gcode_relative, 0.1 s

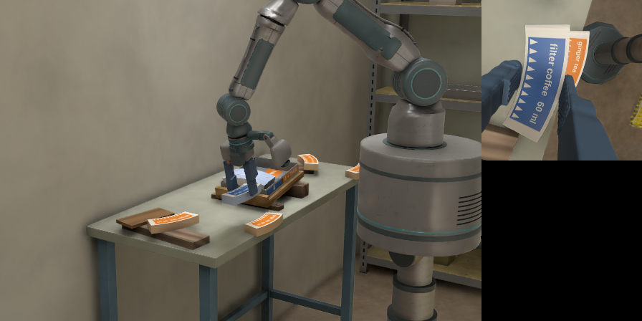R 315 352 118, 2 -28 -96, -94 -34 8, 51. Camera -1168 1606 704, 75 -61 -25, -63 -77 1

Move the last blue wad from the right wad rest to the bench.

G91 G1 X-18.3 Y21.9 Z-10.7 A0.1 B-0.6 C-0.4 S41.4
